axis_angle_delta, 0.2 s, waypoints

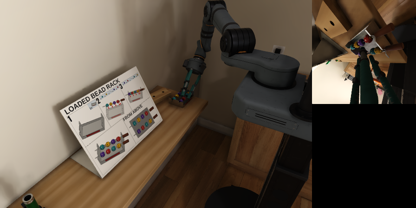R 467 -115 48, 1 69 -72, -2 -72 -69, 35. Base. Camera 17 854 724, 45 -68 -57, -84 -54 -2

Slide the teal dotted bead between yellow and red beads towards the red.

position: -0.1 -2.6 -0.4; rotation: -0.87 0.09 0.49 0.3
base: 0.0 0.0 0.0
